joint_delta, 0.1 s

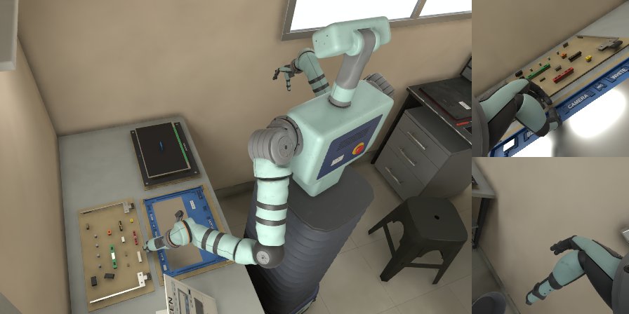R joints 20 18 4 115 56 -119 49, 465 -280 1061, 0 0 -100, 100 0 0, 81, tips 13 -10 103, 18 89 104, 3 90 105. L joints -37 19 21 103 18 -48 82, 160 541 830, 29 -8 -95, -26 -96 0, 3, tips 16 -29 87, 15 -53 92, 5 -36 62. Torso joints 401. Base. Camera -448 761 2005, 51 -45 -73, -59 -80 9

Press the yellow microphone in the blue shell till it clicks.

R502499498500499497502500 L506497498485490510498504t497505505i500500500m500500500 B500500500
